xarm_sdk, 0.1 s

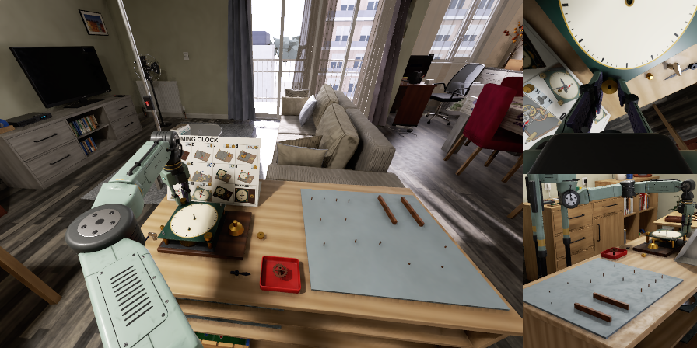R 871 200 95, 0 1 -100, -67 74 1, 24. Base. Camera 243 -14 606, 82 -13 -56, -16 -99 0
arm.set_servo_cartesian([871.0, 200.0, 95.4, 179.6, 0.1, -138.2])
arm.set_gripper_position(170)
base.move(0.0, 0.0, 0.0)

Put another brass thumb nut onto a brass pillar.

arm.set_servo_cartesian([871.3, 200.7, 95.5, 179.6, 0.1, -166.7])
arm.set_gripper_position(270)
base.move(-0.1, 0.1, 0.0)
